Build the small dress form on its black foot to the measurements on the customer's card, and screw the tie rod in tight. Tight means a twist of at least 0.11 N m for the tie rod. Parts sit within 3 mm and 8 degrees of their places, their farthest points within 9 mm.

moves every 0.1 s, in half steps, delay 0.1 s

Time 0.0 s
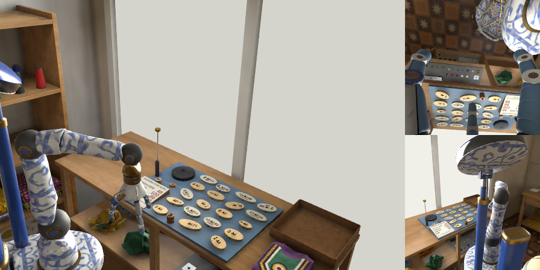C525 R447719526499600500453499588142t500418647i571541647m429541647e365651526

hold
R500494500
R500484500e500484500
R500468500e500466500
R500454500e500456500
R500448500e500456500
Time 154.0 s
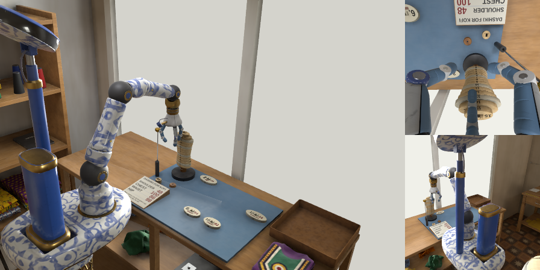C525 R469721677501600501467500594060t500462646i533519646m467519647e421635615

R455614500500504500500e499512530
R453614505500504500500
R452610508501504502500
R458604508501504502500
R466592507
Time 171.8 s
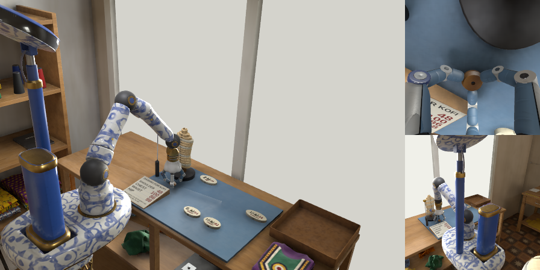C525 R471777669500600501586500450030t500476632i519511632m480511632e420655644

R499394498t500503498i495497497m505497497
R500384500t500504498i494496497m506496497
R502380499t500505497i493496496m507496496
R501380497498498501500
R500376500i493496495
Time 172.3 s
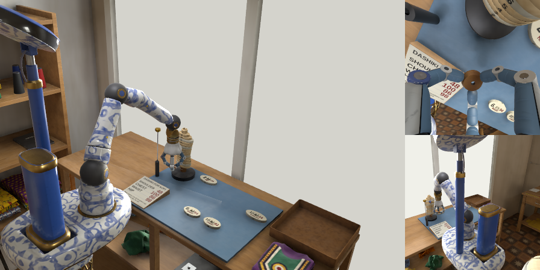C525 R471749669500600501586500450030t500476632i519511632m480511631e412642632

R500378500m507495496
R503378501
R504382505
R511392522
R518410540498498501500
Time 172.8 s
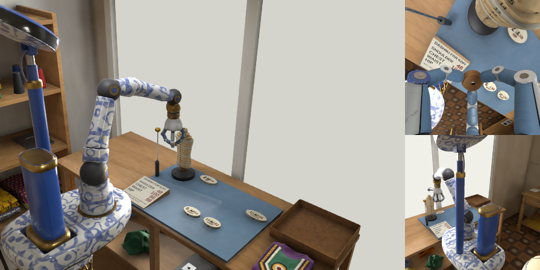C525 R472717670500600501587500451030t500476632i519511632m480511631e409635621

R529440568
R537468589
R539492596
R537506589
R526516563
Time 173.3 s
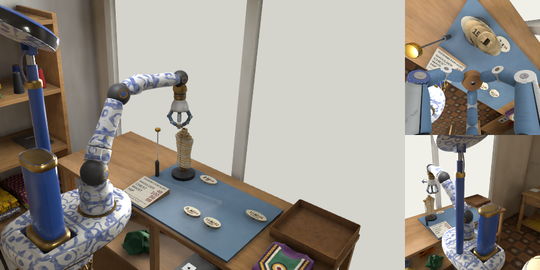C525 R479703688500600500587500451030t500476632i519511632m480511631e418645634

R516520535
R506512515t500504498i494496496m505496497
Rt500503499i496497497m504497498
R501502502
hold
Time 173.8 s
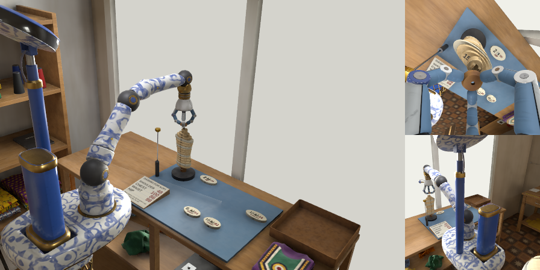C525 R483706697500600500587500451030t500476632i519511632m480511631e425653641

hold
R501502504503500497500
R503504507505500492500
R503506507505500490500
R502508506506500489500e474486499
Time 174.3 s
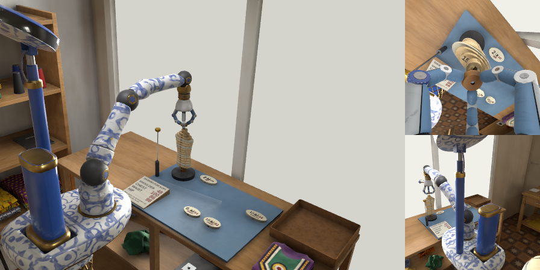C525 R483706698503600502587499451030t500476632i519511632m480511631e423652640

R502508506506500489500
R501508504508500488500
R501510502507500491500
R500510500
R500510500
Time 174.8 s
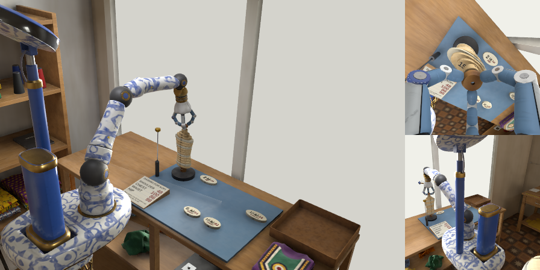C525 R484709699512599508587494451030t500476632i519511632m480511631e416648639

R501512502499500498500
R500512500
R500510500
hold
hold
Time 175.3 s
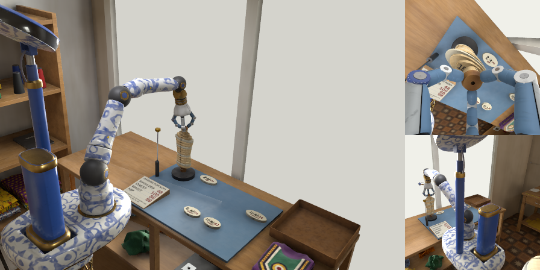C525 R484712699513599508587492451030t500476632i519511632m480511631e416648639

Ri495497497m504497498
R502498499t500502499i498499499m502498499
Rt500499500i501500500m499500500
Ri501501500m499501500
Rt500498500i502501500m498501500
Rt500497500i502501500m498501500
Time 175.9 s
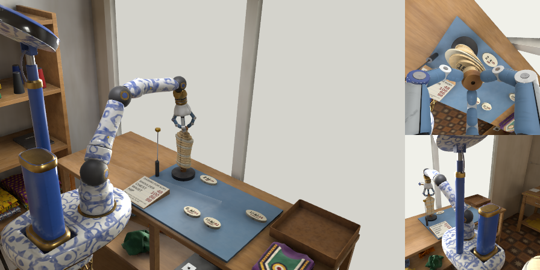C525 R484712699513599508587492451032t500475632i520511632m479511632e416648639

R500498500t500496500i504502500m497502500
R498492501t500495500i505503500m496503500
R497480499
R491468499501502497500i503502501m497502501
R465458499501510480500
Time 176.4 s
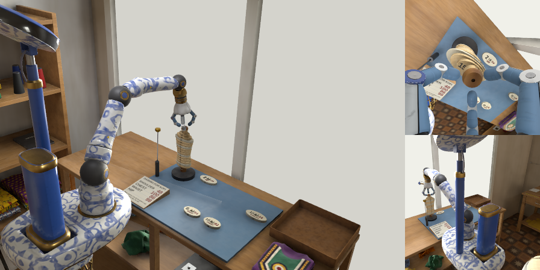C525 R484709699513599508587492451044t500469632i526514632m475514632e416648639

R437454497502522461500
R416466498502532445500
R414486499501536435500m500501500e347492482
R419502501501538431500e339528507
R419504501502540428500
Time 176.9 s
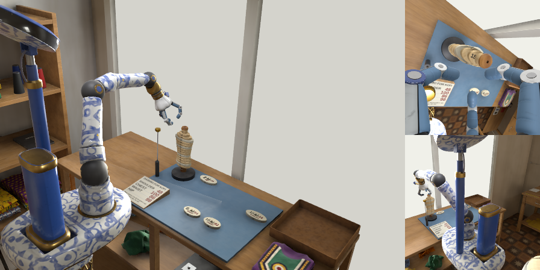C525 R468701698554584502562461432046t500469632i526515633m473515633e389641632

R423504500502540428500
R423506502501540426500
R424514504501540426500
R426526503502540428500
R445546502503536435500
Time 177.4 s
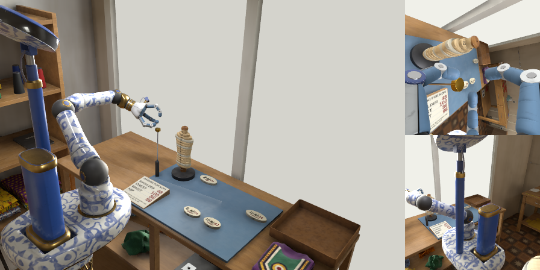C525 R449702698591536477502442419046t500469632i526515633m473516633e352667642

R467560502502532444500
R486558501499524460500
R496544501499514475500
R501522497499506487500
R501508497
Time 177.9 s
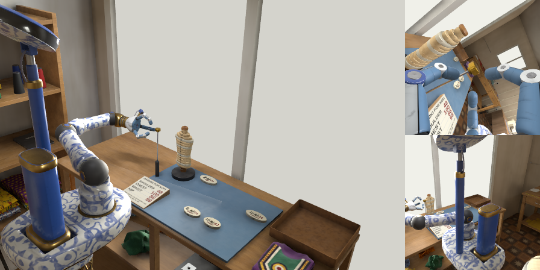C525 R443713697591500458464450422046t500469632i526515633m473516633e348701652

hold
R500500500
Rt500502500i497499500m502498500
R509498496t500504500m503498500
R521496492
R533494485501502502500t500501500i499500500m501500500
R540496482t500503499i497498498m503498498
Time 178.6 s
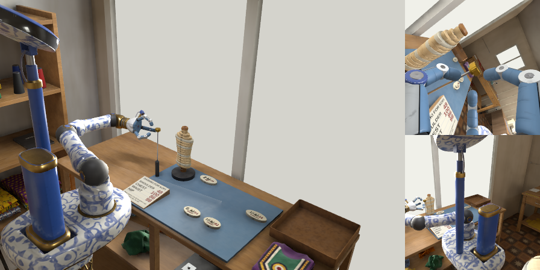C525 R445713697590500457463450422040t500472632i524514633m476514633e349703653

R535498484t500501500i500499500m501500500
R524498489
R512498493
hold
hold
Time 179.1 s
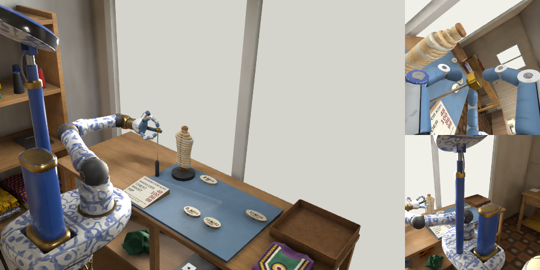C525 R452713693590500457463450422038t500473632i523513633m477514632e350702654

hold
Rt500504500i495498500m504497500
hold
Ri495498500m504497500
Rt500503501i495497500m504497500
Ri496497500m504498500
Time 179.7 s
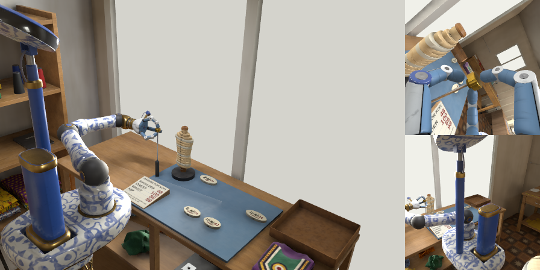C525 R452713693590500457463450422029t500477632i519511633m481511633e350702654

Rt500503500i496497500m504498500
Rt500504500i495497500m504498500
Rt500504500i500500499m504498500
Rt500504500i500500499m504498500
Rt500500499i498499499m501500500
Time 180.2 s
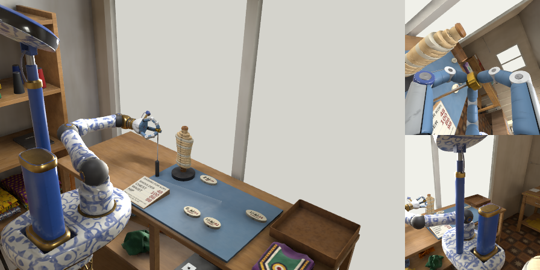C525 R452713693590500457463450422019t500482633i516509633m486508633e350701654

Rt500502498i493496497m503498497
Rt500504497i491495495m506496495
R500496500
R500490500i492496495
R502476499i493496496
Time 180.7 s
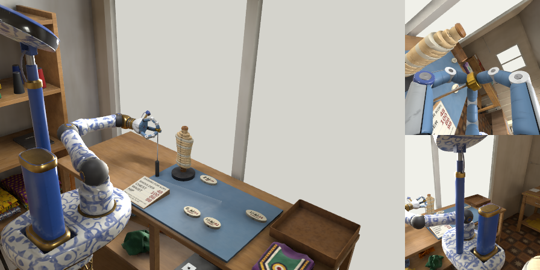C525 R452712693590501457463450422017t500483632i514508633m487507632e350701654

R502462499
R500448500
R499432498i492496495m507497495
R501414497t500505497i491495495m508496495
R501402497i491495494m509496494
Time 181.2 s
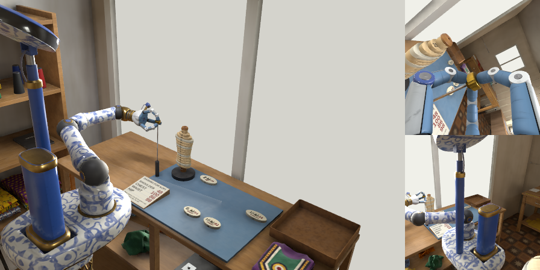C525 R452699693590501457463450422017t500483632i514508633m487507632e350695653

R504396500
R510394505499496498500
R519398510499494498500t500506497i491495495
R528402517499494498500
R540406525499494498500
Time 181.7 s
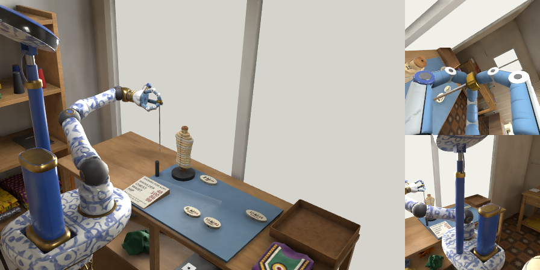C525 R455672695591501459465450421016t500483632i514508632m487507632e354682652

R548414531499492498500
R555418532500490500500
R560420533500490500500
R563422525499492498500
R567424513499492498500
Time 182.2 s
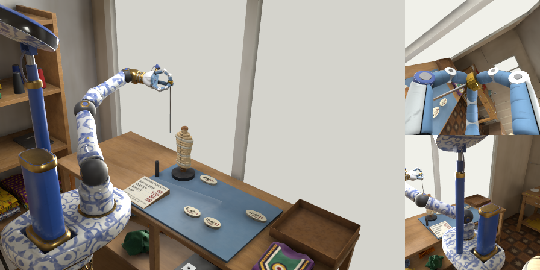C525 R469650704594501465471450419016t500483632i514508632m487507632e372673656

R564428494499492498500
R559438479499492498500
R547454473
R537474475
R527492481
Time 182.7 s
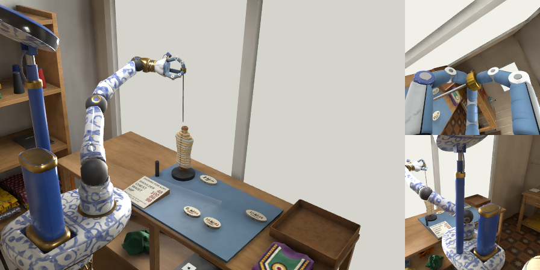C525 R484634701595500470474450418016t500483632i514508633m487507632e385665655

R513506490
R505510496
R500506500
hold
hold
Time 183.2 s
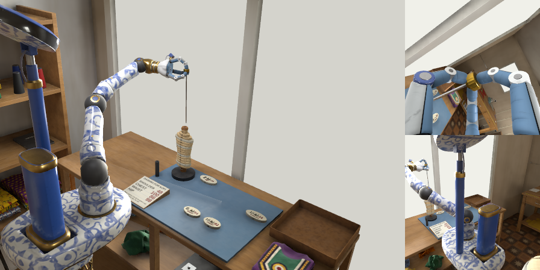C525 R487635699595500470474450418016t500483632i514508633m487507632e385664654

R500504500498500501500
R500508500494500502500
R500508500493500503500
R502508499493500503500
R502510499492500501500
R500508500492500501500
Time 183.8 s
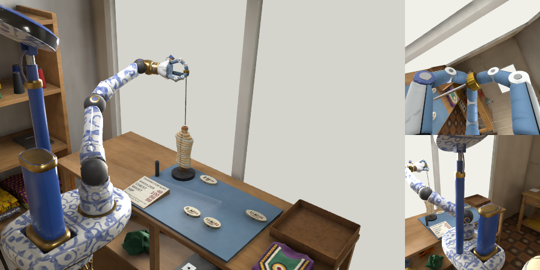C525 R487637699596500470475445420016t500483632i514508633m487507632e384665654

R498504501494500502500
hold
hold
hold
R502498499497500499500
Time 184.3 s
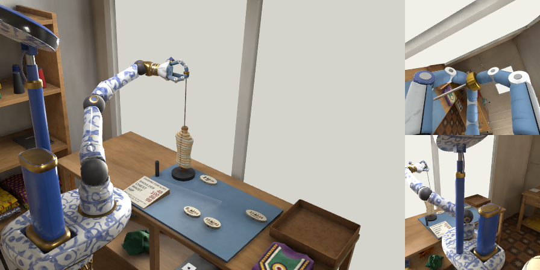C525 R487638699595500470476442422016t500483632i514508633m487507632e383665654

R501498497494500500500
R499498498492500501500
R499498498494500500500
R500498500493500498500t500506496i492495496m510497494
R502498499491500499500
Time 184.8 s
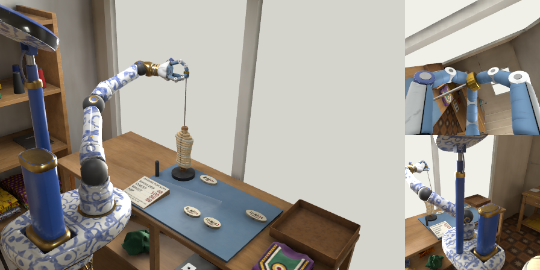C525 R487638699595498470476438425016t500483632i514508633m487507632e383665654

R501498497491500499500
R499498496494500500500
R499498498
R500498500498500501500
R502500499
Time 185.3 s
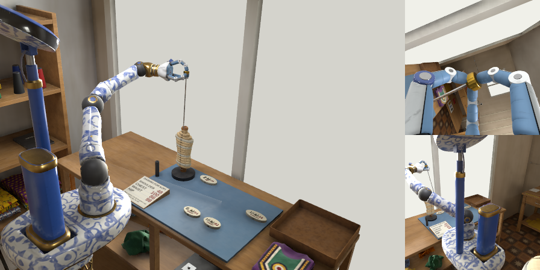C525 R487637698596496471475434429016t500483632i514508633m487507632e382665654

hold
hold
R500498500497500499500
R499498498495500498500
R499498498493500498500
R499498498493500498500
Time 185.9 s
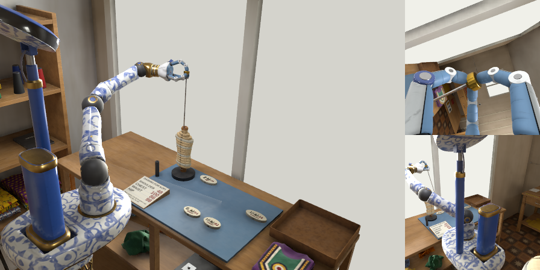C525 R487637698595495471475432431016t500483632i514508633m487507632e381666654

R501498497493500498500
R501500497494500500500
hold
hold
hold
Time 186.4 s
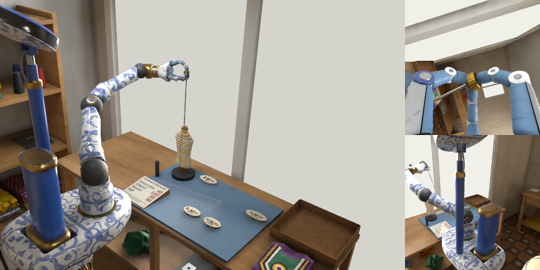C525 R487637698595493471475429434016t500483632i514508633m487507632e380666654

R498498501502500499500
R498498501504500499500
R498498501504500499500
R498498501504500499500
hold
R500500500502500499500
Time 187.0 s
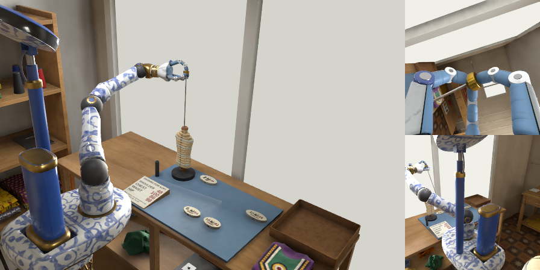C525 R486637698595493471474431432016t500483632i514508633m487507632e380666654

hold
hold
R500498500504500500500
R500500500507500502500
R500500500509500501500
R499500498508500499500
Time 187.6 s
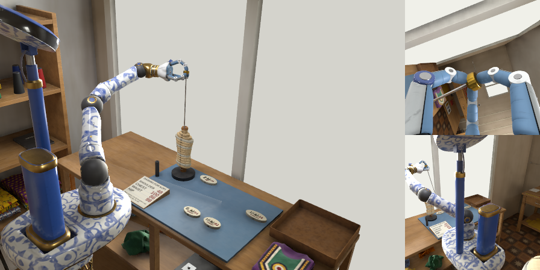C525 R486637698595494471474433430016t500483632i514508633m487507632e381666654

hold
hold
hold
R502498499503500501500
R502498499504500500500
R502498499504500500500
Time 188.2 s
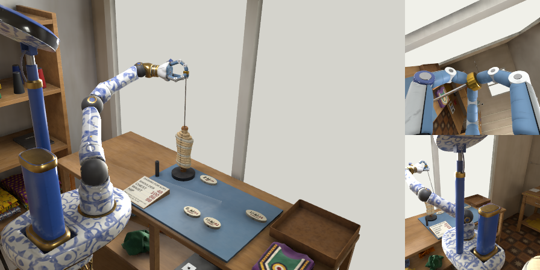C525 R486637698595495470474436427016t500483632i514508633m487507632e381666654

R500498500504500500500
hold
R502500499502500499500
hold
hold
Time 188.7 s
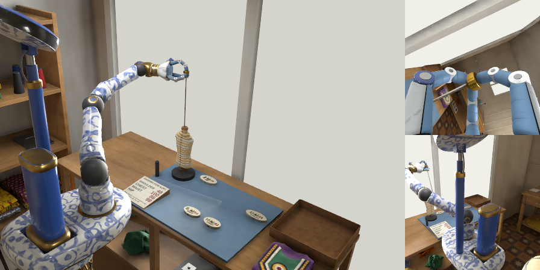C525 R487637698595496470474439425016t500483632i514508633m487507632e382666654

R500500500504500500500
R500500500509500501500
R502500499511500500500
R502502499511500500500
R500502500513500499500
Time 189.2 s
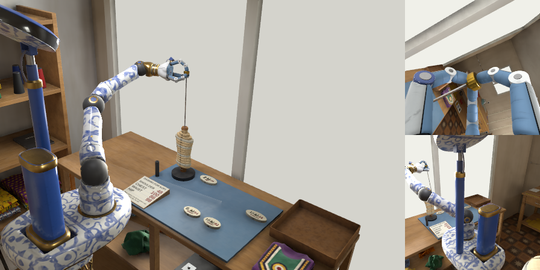C525 R487637698595498470474443422016t500483632i514508633m487507632e383666655

R500502500513500499500
R499502498511500500500
R499502498509500501500
R500500500507500502500
hold
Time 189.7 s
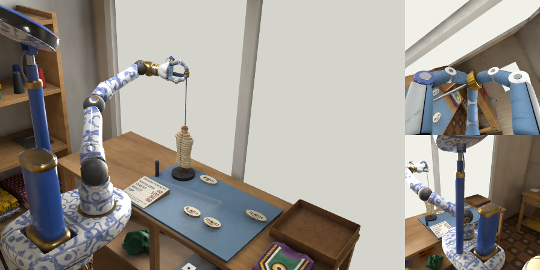C525 R487638698595501470474451417016t500483632i514508633m487507632e383665655

hold
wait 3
R499500498
R501502497
R501504497
R500506500
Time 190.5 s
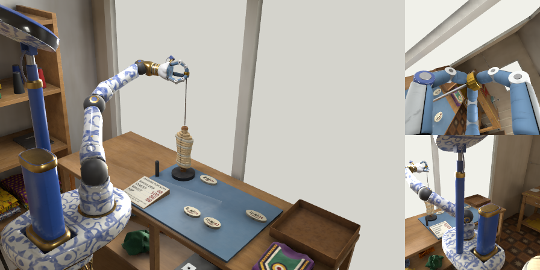C525 R487639698595501470474452416016t500483632i514508633m487507632e383665654

R500508500
R500510500
R500510500
R498508501
R500508500
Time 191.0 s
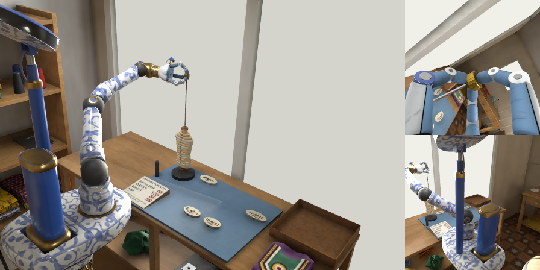C525 R487641698595501470474452416016t500483632i514508633m487507632e382666655

R501508497
R501508497
R500508500i491496495m510497493
R500506500
R500504500
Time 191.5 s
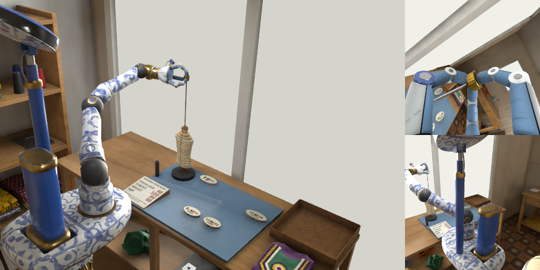C525 R487643698595501470474452416016t500483632i514508633m487507632e381667655

hold
hold
hold
R499504498
R499514498
R500528500
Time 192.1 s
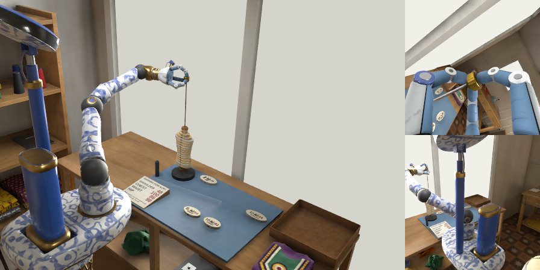C525 R487645698595501470474452416016t500483632i514508633m487507632e380667655

R500542500
R500554500
R500562500
R500566500
R500566500
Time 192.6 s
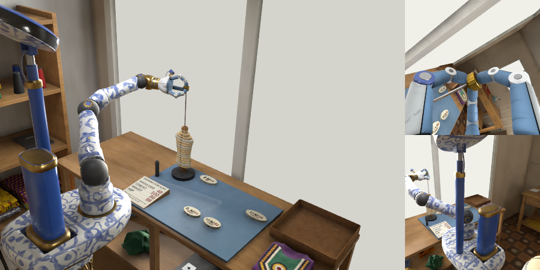C525 R487658698595501470474452416016t500483632i514508633m487507632e375672657

R500564500
R500566500
R499566498
R500566500
R500564500
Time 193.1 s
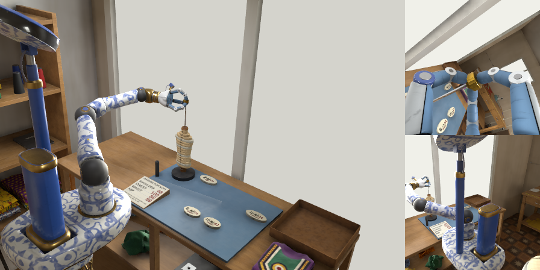C525 R487676698595501470474452416016t500483632i514508633m487507632e371681659

R500564500
R499566498
R499566498
R502558499
R502550499
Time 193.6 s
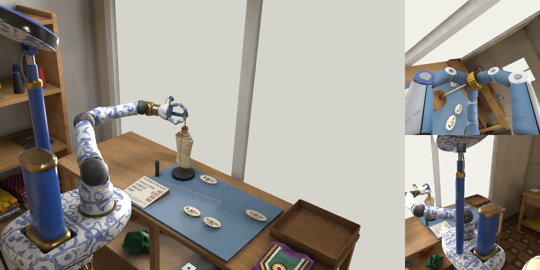C525 R487693698595501470474452416016t500483632i514508633m487507632e368690661

R499540498
R500530500e498510501
R500520500e500504500
R500514500
R500508500
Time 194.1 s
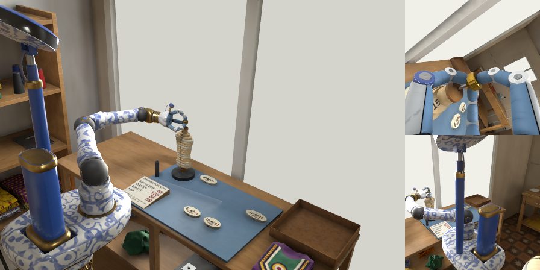C525 R487702698595501470474452416016t500483632i514508633m487507632e367695662

hold
hold
hold
Rt500503499i495498498m506498497
Rt500500499i499500500m501500500
Rt500499500i501500500m499500500
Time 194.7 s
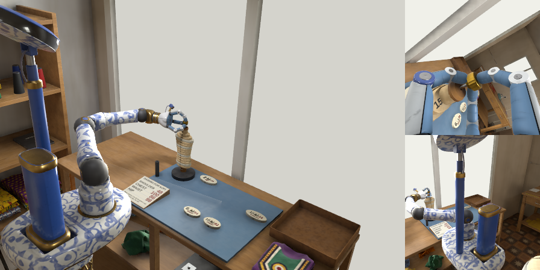C525 R487703698595501470474452416017t500483632i514508633m487507632e367696662

Rt500498500i501501500m498501500
Rt500498500i502501500
R499500498t500497500i502502500m498502500
Rt500491500i508505499m492506499
Rt500487501i509505499m488508499
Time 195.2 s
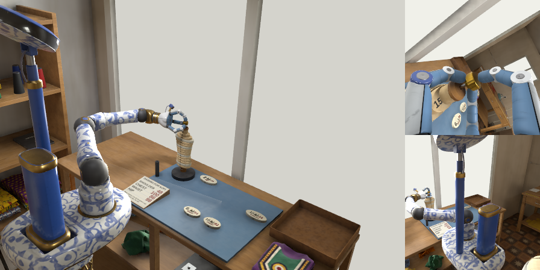C525 R487703698595501470474452416024t500479632i517510633m484509633e367696662

Rt500488501m491505500
Rt500494500m496502501
R494498502t500502499
R481498505
R471494509487498510500t500504500
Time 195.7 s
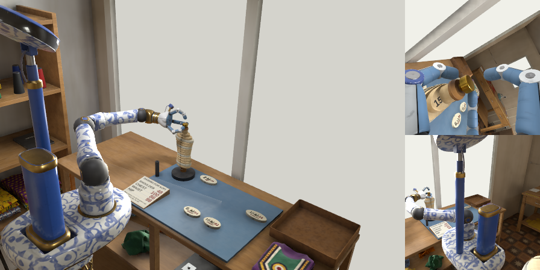C525 R486703698595501470474452416044t500468632i525514632m475515633e367696662

R471488509465496526500
R479482506445494545500
R488482502430488557500
R496482500421480563500
R498484501420474565500
